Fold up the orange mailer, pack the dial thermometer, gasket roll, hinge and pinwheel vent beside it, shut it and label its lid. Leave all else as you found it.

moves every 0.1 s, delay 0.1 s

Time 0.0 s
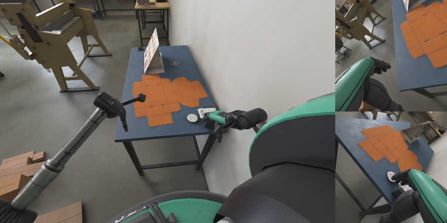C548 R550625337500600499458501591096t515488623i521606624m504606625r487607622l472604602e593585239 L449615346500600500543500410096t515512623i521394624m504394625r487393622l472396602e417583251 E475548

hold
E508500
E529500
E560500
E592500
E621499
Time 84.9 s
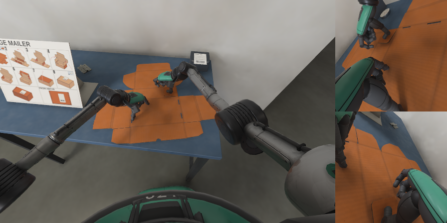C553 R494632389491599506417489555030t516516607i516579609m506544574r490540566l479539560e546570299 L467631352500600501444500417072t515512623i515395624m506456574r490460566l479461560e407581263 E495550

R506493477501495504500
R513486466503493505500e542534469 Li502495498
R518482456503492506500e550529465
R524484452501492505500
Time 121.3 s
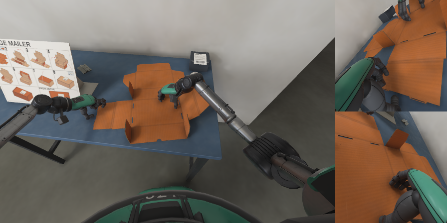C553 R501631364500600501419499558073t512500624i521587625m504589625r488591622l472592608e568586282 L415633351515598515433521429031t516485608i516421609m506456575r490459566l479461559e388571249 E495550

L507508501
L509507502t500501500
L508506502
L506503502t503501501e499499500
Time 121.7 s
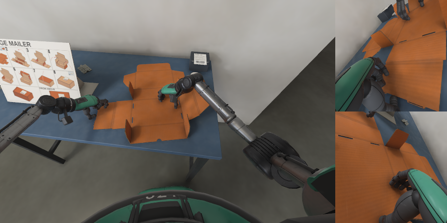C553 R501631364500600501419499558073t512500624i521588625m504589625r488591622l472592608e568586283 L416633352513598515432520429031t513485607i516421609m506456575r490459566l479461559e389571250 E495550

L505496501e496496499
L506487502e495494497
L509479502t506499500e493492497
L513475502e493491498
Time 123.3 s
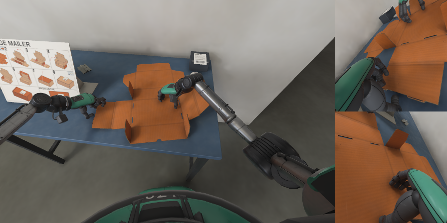C553 R501631364500600501419499558073t512500624i521587625m504589625r488591622l472592608e568586282 L415630351515598515432521429031t517485608i516421609m506456575r490459566l479461559e387569248 E495550

L500502502
L503508503
L507513503500499500500
L515510504
L521501504
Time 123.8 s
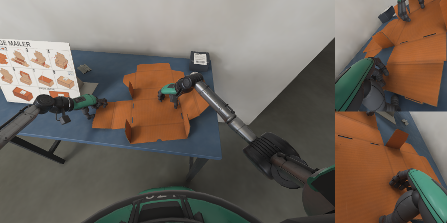C553 R501631364500600501419499558073t512500624i521587625m504589625r488591622l472592608e568586282 L416633351514598515433521429032t516485608i516421609m506456575r490459566l479461559e388571249 E495550

L518486503
L513471504e490486500
L515460504
L520455504t501499500
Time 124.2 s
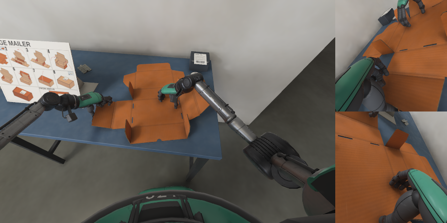C553 R501631364500600501419499558073t512500624i521587625m504589625r488591622l472592608e568586282 L424627352514598515433521429032t515486608i516421609m506456575r490459566l479461559e387569249 E495550

L527455505
L534458506
L540465507t501499499
L546473508
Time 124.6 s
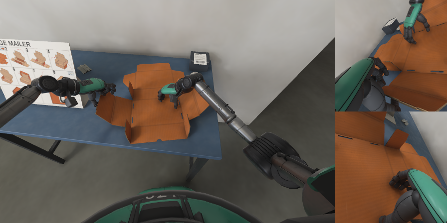C553 R501631364500600501419499558073t512500624i521587625m504589625r488591622l472592608e568586282 L435607353514598515433521429031t515485608i516421609m506456575r490459566l479461559e385563252 E495550

L549482508
L549490508500500500500
L547498508
L544506509t503498499
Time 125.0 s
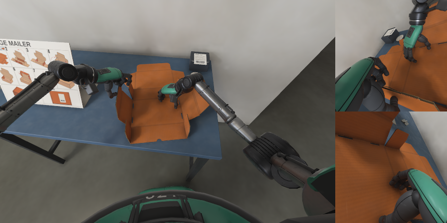C553 R501631364500600501419499558073t512500624i521588625m504589625r488591622l472592608e568586283 L455598356514598515433521429032t514486608i516421609m506456574r490459566l479461559e390566261 E495550

L539511508t502499499
L534510506499500500500
L531500506496500504500t501500500
L530488506493500507500
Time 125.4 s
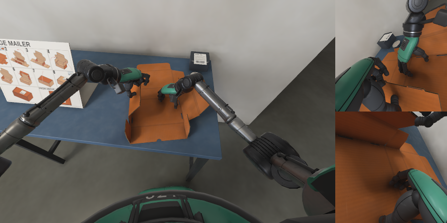C553 R501631364500600501419499558073t512500624i521587625m504589625r488591622l472592608e568586282 L472601358514598515433520429031t517484607i516421609m506456575r490459566l479461559e399571268 E495550

L526481506494500505500
L520482505498500502500
L510490503t499501501
hold
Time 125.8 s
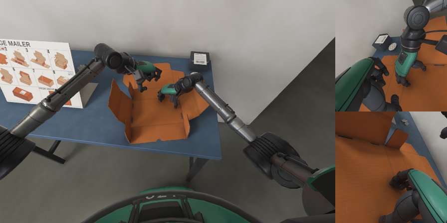C553 R501631364499600500419499558073t512500624i521587625m504589625r488591622l472592608e568586282 L483594359507599508432510428031t517484607i516421609m506456575r490459566l479461559e408569278 E495550

hold
Lt499500500
L500501503
hold
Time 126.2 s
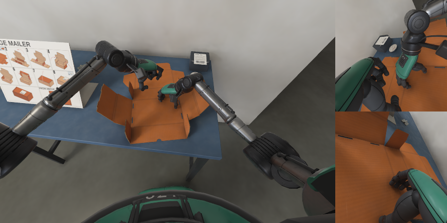C553 R501631364500600501419499558073t512500624i521587625m504589625r488591622l472592608e568586282 L484593359507599508432511428031t516485608i516421609m506456575r490459566l479461559e408568279 E495550

L500501502t500500501i500499502
Lt501504507i500493509m500499511r500501505l500500501
Lt501513514i502483515m499491531r499499525l501502514
Lt498522514i503481513m498463547r496473550l499490538
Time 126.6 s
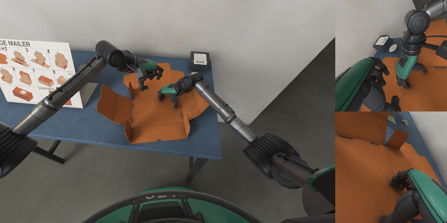C553 R501631364500600501419499558073t512500624i521587625m504589625r488591622l472592608e568586282 L484593359507599508432511428036t516487612i515416615m506457581r490460570l479461560e409568279 E495550

Lt499522508i504485507m498441538r496440548l494458547
Lt500513502i504494502m499448518r498440528l491438529
Lt500505499i503495499r501465506l494449506
Lt500502499m500490499r501486498l499475494
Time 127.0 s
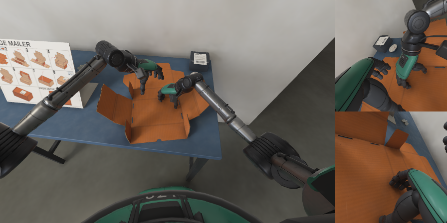C553 R501631364500600501419499558073t512500624i521587625m504589625r488591622l472592608e568586282 L484593359507599508432511428096t516511623i520397625m504399626r487404623l472413609e409568279 E495550

Lr500492499l501490495
L495501503500502501500t500493501i500504500m500506500r500503499l501506503
L487500505501506502500t500487501i500509500m500512500r500511500l500505503
L478499506502510503500t500483501m500512500
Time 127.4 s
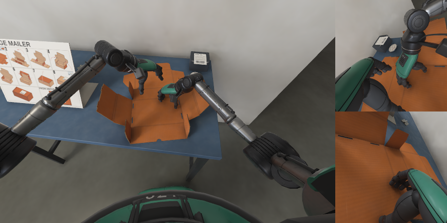C553 R501631364500600501419499558073t512500624i521587625m504589625r488591622l472592608e568586282 L483593359506599508430510430093t515508624i521402627m504398625r487399622l472402606e408568279 E495550

L471499507502514503500t500487501i500505499m500512500r500511500l500506502
R501508498499499500500t503503501i500504501m500502501r499501500l500501500 L467499509502516504500t500487500i500507499m500512500r500511500l500510502
R500496497499497500500t503497501i500510501m500508501r499507500l500506498 L468500510503517504500t500486500i500510500m500512500r500511500l500509502
R493490491500497500500t503489499i500512500m500512500r500510500l500510495 L471502511502517504500t500488500i500510500m500512500r500512500l500511501
